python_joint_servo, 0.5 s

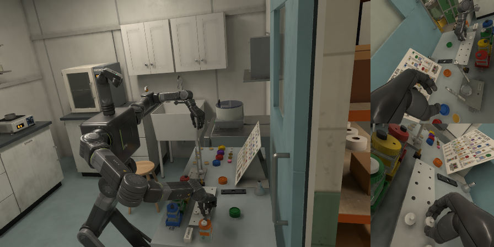R joints 71 36 -102 85 94 -32 -29, 468 -85 34, -1 0 -100, 34 94 0, 18, tips 14 28 125, 24 60 126, 6 62 125, -10 40 61, -21 40 55. L joints 69 99 -63 112 113 -62 -29, 352 415 303, 0 0 -100, -77 64 0, 27, tips 15 -26 125, 24 -67 125, 6 -68 125, -10 -40 66, -21 -39 60. Torso joints 370. Base. Camera 704 -1139 867, -25 91 -32, 97 23 -10
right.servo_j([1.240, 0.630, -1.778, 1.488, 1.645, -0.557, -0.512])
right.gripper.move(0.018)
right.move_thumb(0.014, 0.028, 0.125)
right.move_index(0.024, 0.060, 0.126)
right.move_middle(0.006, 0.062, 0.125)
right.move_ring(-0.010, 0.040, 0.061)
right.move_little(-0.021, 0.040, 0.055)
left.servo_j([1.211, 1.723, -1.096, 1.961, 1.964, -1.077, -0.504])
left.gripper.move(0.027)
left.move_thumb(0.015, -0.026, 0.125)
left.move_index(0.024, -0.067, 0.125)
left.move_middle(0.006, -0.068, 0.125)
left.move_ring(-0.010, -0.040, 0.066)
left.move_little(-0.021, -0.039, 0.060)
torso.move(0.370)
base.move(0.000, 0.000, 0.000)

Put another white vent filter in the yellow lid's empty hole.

right.servo_j([1.376, 0.662, -1.768, 1.711, 1.591, -0.662, -0.365])
right.gripper.move(0.003)
right.move_thumb(0.016, 0.036, 0.123)
right.move_index(0.023, 0.055, 0.125)
right.move_middle(0.006, 0.059, 0.124)
right.move_ring(-0.010, 0.041, 0.059)
right.move_little(-0.021, 0.040, 0.053)
left.servo_j([1.209, 1.724, -1.100, 1.960, 1.964, -1.073, -0.508])
torso.move(0.371)
